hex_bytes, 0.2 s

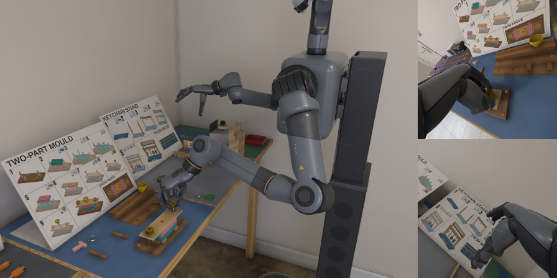R -83 409 1461, -49 86 11, -84 -50 19, 96, tips 17 -13 122, 29 106 123, 6 107 125, -18 107 121. L -115 598 962, -1 100 1, 97 1 25, 18, tips 17 -28 123, 25 -64 125, 6 -60 124, -14 -42 56. Camera 682, 0 36 93, 100 -1 0

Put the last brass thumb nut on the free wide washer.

8008008008008008000008008008008008008008008008008008008007FF801840800800800F77800800800800800800800800800800800800
